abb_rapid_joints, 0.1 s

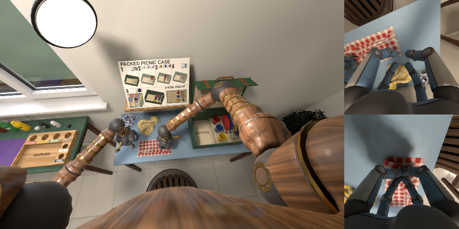R joints 16 69 -133 104 54 -58 -26, 417 5 43, 0 0 -100, -69 72 0, 3, tips 0 -11 174, 12 -1 174, -1 11 174, -8 -1 172. L joints -91 -43 60 122 37 -96 -23, 443 265 139, 0 0 -100, -40 91 0, 36, tips 0 28 179, 28 0 179, 0 -28 179, -28 0 179. Torso joints 555. Base. Camera 105 -7 1006, 53 -7 -84, -13 -99 0
T_ROB_R: MoveAbsJ [16.0,69.5,-133.4,104.3,53.6,-57.8,-26.4], vmax, fine, tool0;
T_ROB_R: g_MoveTo 2.6;
T_ROB_R: Set_thumb [0.0,-11.3,174.0];
T_ROB_R: Set_index [11.7,-0.9,173.6];
T_ROB_R: Set_middle [-1.2,10.9,173.7];
T_ROB_R: Set_ring [-7.7,-0.8,171.6];
T_ROB_L: MoveAbsJ [-91.2,-43.2,60.4,122.5,36.5,-96.0,-22.5], vmax, fine, tool0;
T_ROB_L: g_MoveTo 35.8;
T_ROB_L: Set_thumb [0.0,27.5,179.0];
T_ROB_L: Set_index [27.9,0.1,179.0];
T_ROB_L: Set_middle [-0.1,-27.9,179.1];
T_ROB_L: Set_ring [-27.8,-0.2,178.8];
Set_torso [555.1];
Set_base [0.0,0.0,0.0];

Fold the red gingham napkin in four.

T_ROB_R: MoveAbsJ [15.6,68.8,-134.2,102.9,53.0,-56.6,-26.4], vmax, fine, tool0;
T_ROB_R: g_MoveTo 0.0;
T_ROB_R: Set_thumb [0.0,8.9,159.2];
T_ROB_R: Set_index [-19.1,0.4,148.7];
T_ROB_R: Set_middle [0.0,-20.7,147.9];
T_ROB_R: Set_ring [19.6,0.4,149.7];
T_ROB_L: MoveAbsJ [-91.2,-43.2,60.3,122.4,36.5,-95.9,-22.6], vmax, fine, tool0;
T_ROB_L: g_MoveTo 36.0;
T_ROB_L: Set_index [27.2,0.1,178.9];
T_ROB_L: Set_middle [-0.1,-27.2,179.1];
T_ROB_L: Set_ring [-27.1,-0.2,178.7];
Set_base [0.0,0.2,0.0];
